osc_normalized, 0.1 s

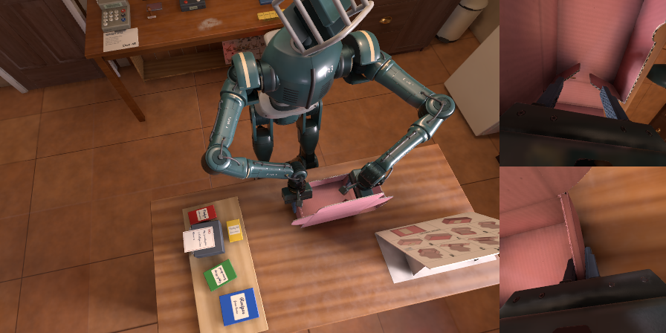R 469 -98 887, 44 0 -90, 1 -100 0, 10. L 469 121 946, 2 0 -100, -100 6 -2, 69. Base. Camera 699 -326 1984, -39 7 -92, 22 98 -2

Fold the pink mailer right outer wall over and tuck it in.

[-0.001, 0.000, -0.002, -0.021, 0.003, -0.001, 0.33, 0.000, 0.000, 0.000, 0.000, 0.000, 0.000, -0.23, 0.000, 0.000, 0.000]
